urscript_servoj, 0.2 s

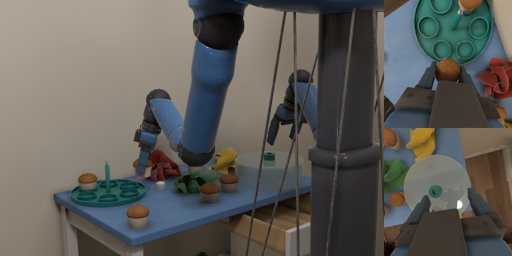R joints 19 -7 136 7 -107 -15, 417 -301 966, 39 0 -92, -1 -100 0, 94. L joints -13 21 92 -15 -106 60, 574 163 914, 16 22 -96, 80 -60 0, 55. Torso joints 702. Base. Camera -984 1012 1401, 81 -55 -20, -56 -83 -3
servoj([0.3273, -0.1188, 2.3679, 0.1290, -1.8668, -0.2596]) # right
rq_move(0) # right
servoj([-0.2202, 0.3589, 1.6111, -0.2666, -1.8449, 1.0550]) # left
rq_move(105) # left
set_torso([0.702])
set_base([0.000, 0.000, 0.0000])

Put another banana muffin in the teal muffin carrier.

servoj([-0.2107, 0.4928, 1.4043, -0.2620, -1.7837, 1.1162]) # left
rq_move(109) # left
